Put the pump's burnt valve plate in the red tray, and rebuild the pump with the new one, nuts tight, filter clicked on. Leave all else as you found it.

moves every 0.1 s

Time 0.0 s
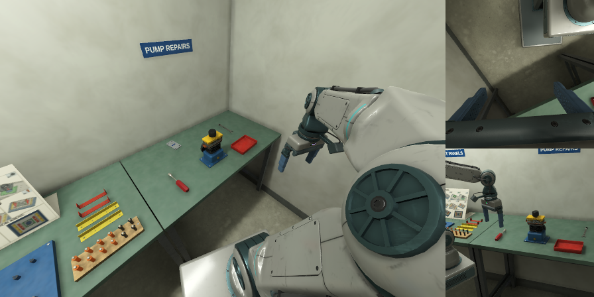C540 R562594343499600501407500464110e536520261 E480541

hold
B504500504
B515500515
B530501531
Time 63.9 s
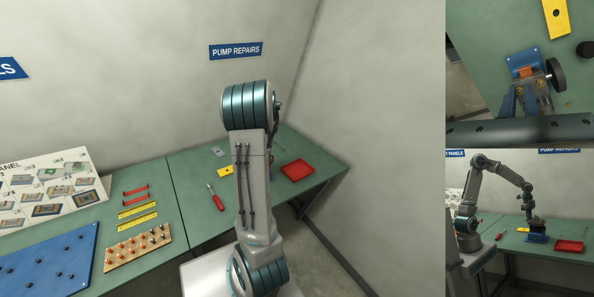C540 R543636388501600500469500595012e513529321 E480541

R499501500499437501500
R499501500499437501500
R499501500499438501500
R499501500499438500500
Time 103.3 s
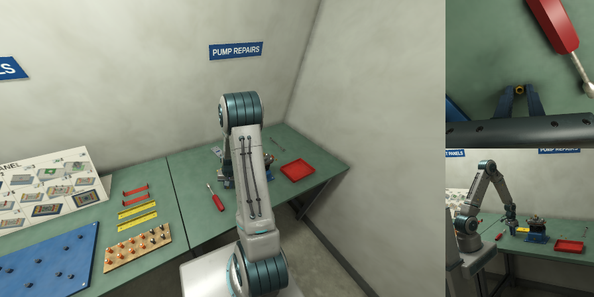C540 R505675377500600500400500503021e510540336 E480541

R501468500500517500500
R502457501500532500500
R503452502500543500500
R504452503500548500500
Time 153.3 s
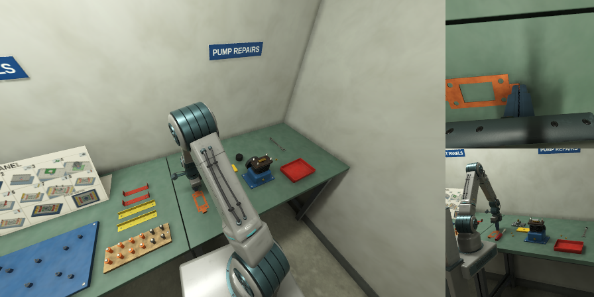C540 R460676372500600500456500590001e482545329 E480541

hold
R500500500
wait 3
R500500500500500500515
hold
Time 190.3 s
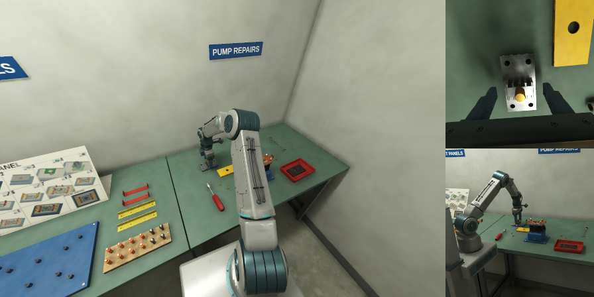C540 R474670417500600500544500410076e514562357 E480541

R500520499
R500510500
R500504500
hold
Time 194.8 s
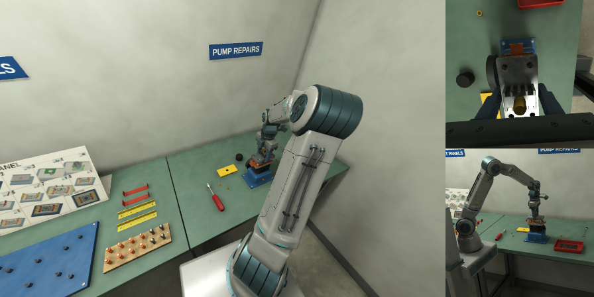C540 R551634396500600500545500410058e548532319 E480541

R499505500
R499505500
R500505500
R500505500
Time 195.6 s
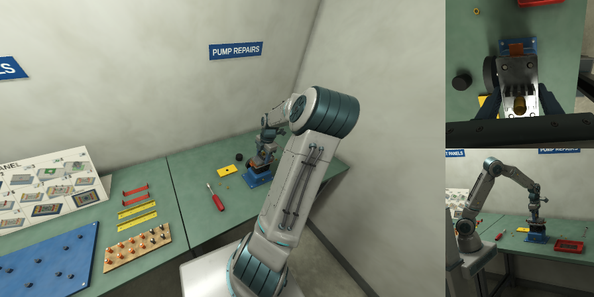C540 R551639396500600500544500410058e549533321 E480541

R500505500
R500504500
hold
hold
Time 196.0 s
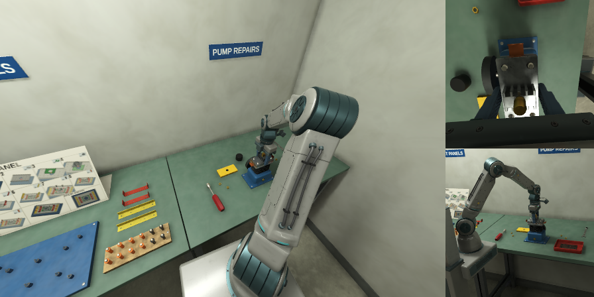C540 R551640396500600500544500410058e550534322 E480541

R500500500500500500518
hold
hold
hold
R500498500
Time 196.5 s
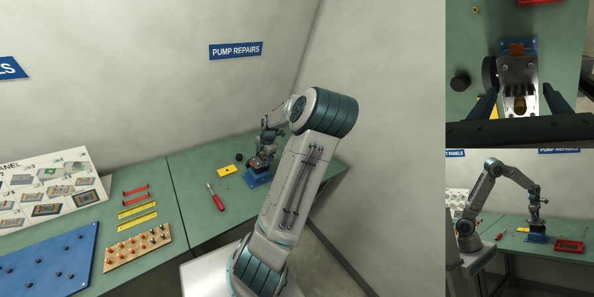C540 R551640396500600500544500410076e550534322 E480541

R500488500500501500500
R501474501500505500500
R504461506500515500500
R509455515500527500460
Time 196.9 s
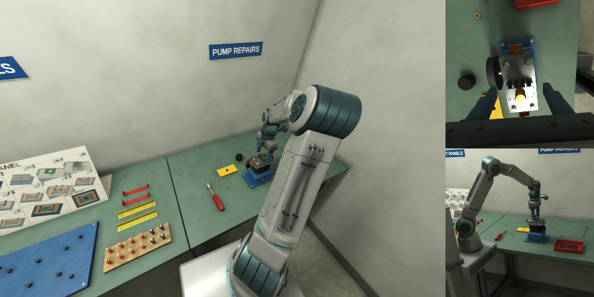C540 R552631397500600500536500407076e548532319 E480541

R518465529500536500460
R526479541500542500460
R530498548499546500500
R531510550500548499500
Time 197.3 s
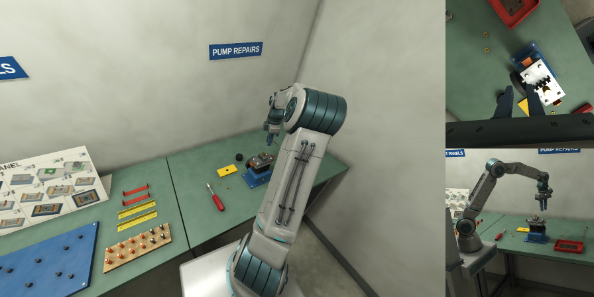C540 R560621412500600500481500402021e548537328 E480541

R529524547500549499500
R527533543500547499500
R523544535500543500500
R518551529501537499500
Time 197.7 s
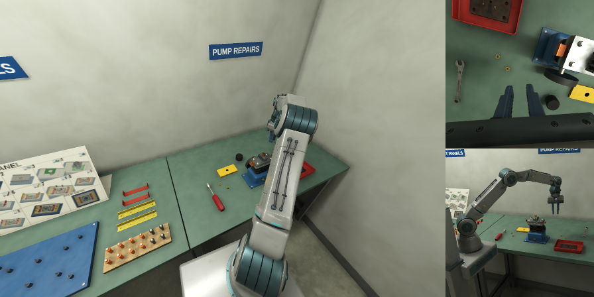C540 R571633429500600499426499433021e551554346 E480541

R513557520501524499500
R509559515501511500500
R507559509
R504555505
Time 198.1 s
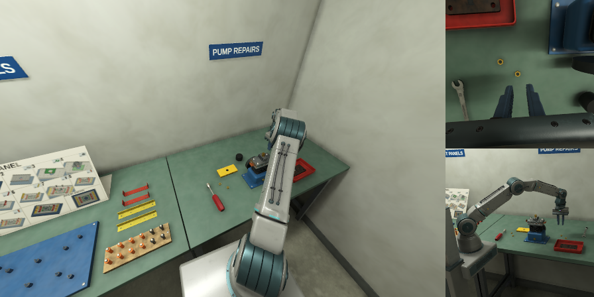C540 R575656436499600500413499451021e553569356 E480541

R501545503
R500534501
R501518500
R500507499
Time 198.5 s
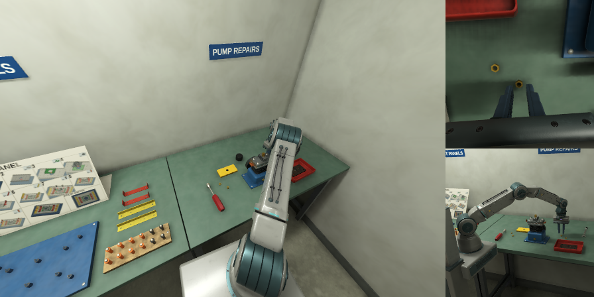C540 R575671437500600500413500451021e555577359 E480541

R500500500
hold
hold
R500506500500501500500
R501513500
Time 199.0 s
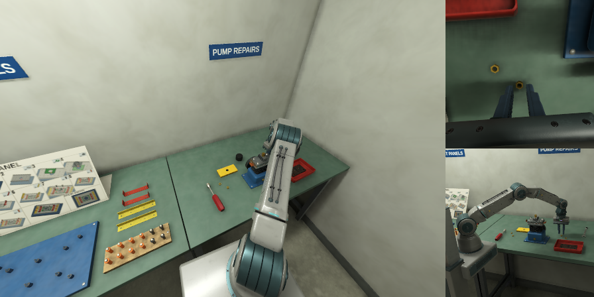C540 R576673437500600500412500452021e555577359 E480541

R500516500
R500512500
R500506500
hold
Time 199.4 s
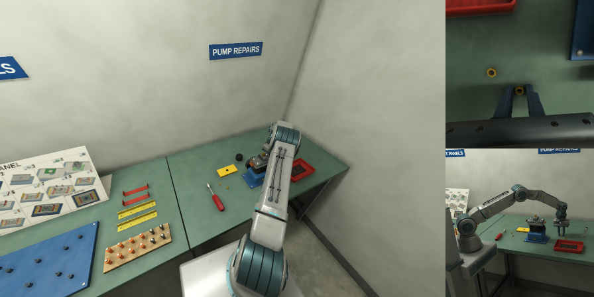C540 R576677437500600500412500452021e555580360 E480541

hold
R500502500
hold
R500503500
R500504500
hold
hold
R500504500499501500479
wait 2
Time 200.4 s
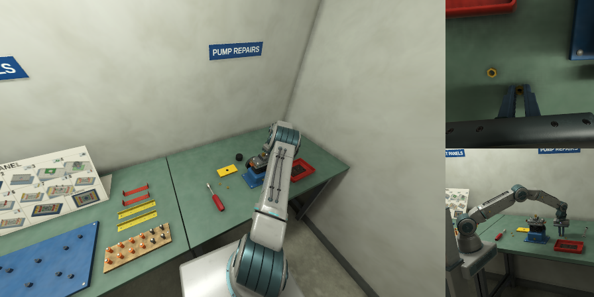C540 R576677437500600500412500453012e555580361 E480541

R500504500500500500500
hold
hold
R500492499500497500500
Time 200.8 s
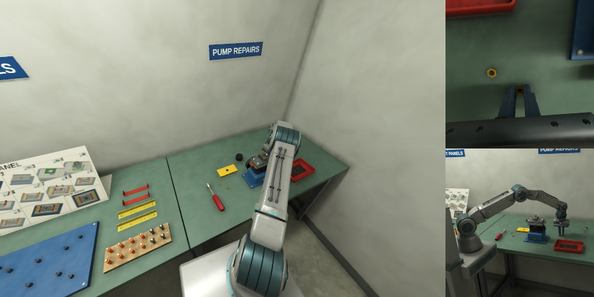C540 R576677437500600500412500452012e555580361 E480541

R500479499500492500500
R499461499500481500500
R498450497499471500500
R496444493499463500500
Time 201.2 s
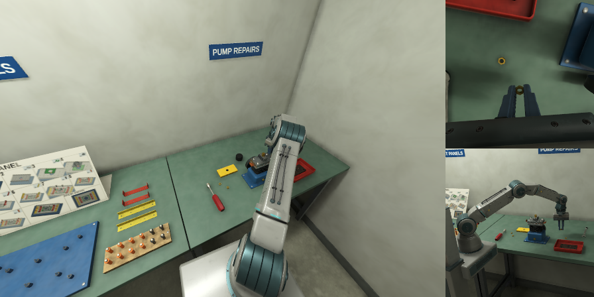C540 R575661436500600500430500428012e555573357 E480541

R493443489500458500500
R490445484500454500500
R487449479500451500500
R483455472499451500500
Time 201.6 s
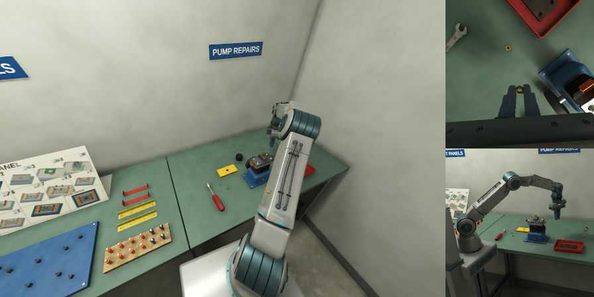C540 R571639429501600501488501401012e556558347 E480541

R479461464499451501500
R475471458499454501500e501461459
R474481455500457501500
R476493458500465500500
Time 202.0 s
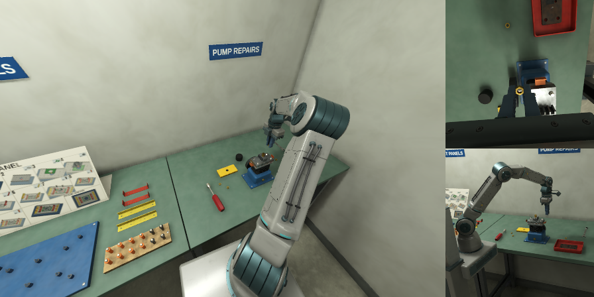C540 R562629412500600501548500413012e556542331 E480541

R479502464499473500500
R486512477499483500500
R493516489499490501500
R499513497500496501500
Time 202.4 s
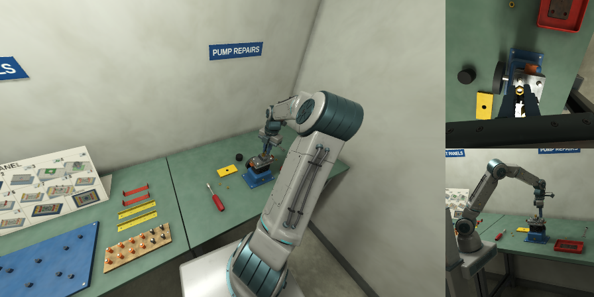C540 R557633403500600500567500425012e555537324 E480541

hold
hold
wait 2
R501500501
R502500502
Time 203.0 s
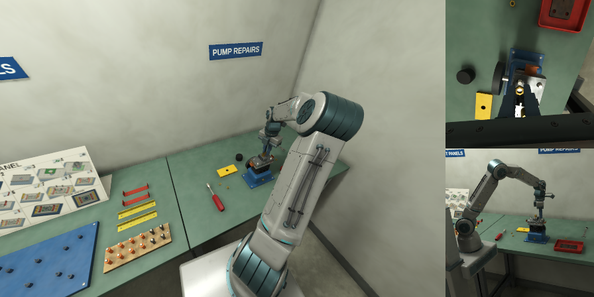C540 R557634404500600500567500425012e555537324 E480541

R504501503
R505501503
R504501502
R502502501
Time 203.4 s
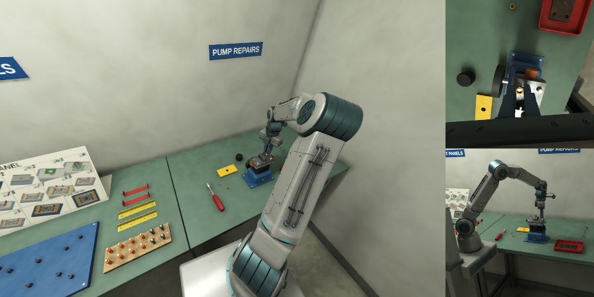C540 R559634405500600500567500425012e556538325 E480541

R500503501
R500504500
R500505500
R500505500
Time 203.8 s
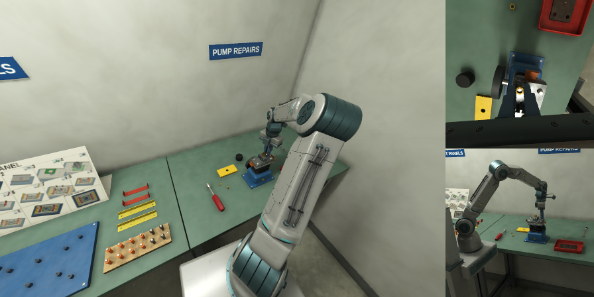C540 R559636405500600500567500425012e556539326 E480541

R500504500
R500500500
hold
hold
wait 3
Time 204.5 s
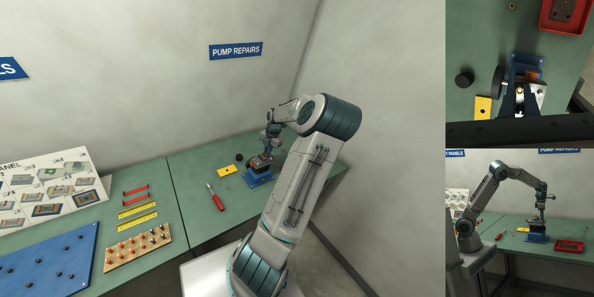C540 R559636405500600500567500425012e556539326 E480541

R500500501500524500500
R500500501500548500500
R500500501500562499500
R500500500500563499500
